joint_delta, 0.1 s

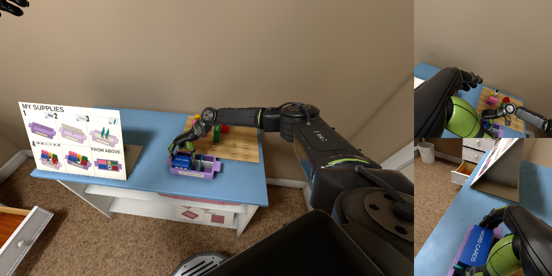R joints 68 38 -93 70 125 -46 -37, 507 -114 835, -33 26 -91, 59 81 2, 66, tips 15 6 124, 24 87 125, 6 87 125, -10 43 56, -22 42 51. L joints 100 38 -40 97 95 -90 82, 440 82 1391, -12 -77 -62, -99 7 11, 96, tips 15 12 123, 21 -106 124, 4 -106 125, -13 -107 122, -28 -104 102. Torso joints 455. Base. Head -25 48. Camera 95 -34 1422, 60 -29 -75, -43 -90 0

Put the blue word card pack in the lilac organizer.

R501500500501500500501486t500505500i500497500m500498500r500500500l501499501 B500500500
